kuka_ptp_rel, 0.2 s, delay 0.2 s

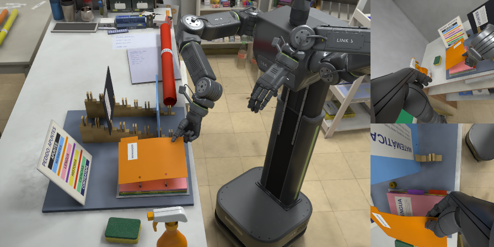R joints 100 8 -106 82 -118 62 73, 643 50 120, 95 20 -23, -22 -9 -97, 0, tips 12 34 103, 20 42 105, 5 43 105, -9 36 47, -18 35 42. L joints -10 130 38 121 105 -64 55, 444 223 306, 0 0 -100, -100 0 0, 81, tips 13 10 103, 18 -89 104, 3 -90 105, -11 -90 102, -24 -88 86. Torso joints 803. Base. Camera 1166 801 990, -45 -60 -66, -80 59 1

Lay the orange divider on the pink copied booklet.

R: PTP_REL {A1 -0.63, A2 -0.14, A3 -0.34, A4 -0.13, A5 -0.71, A6 -0.35, A7 0.44}
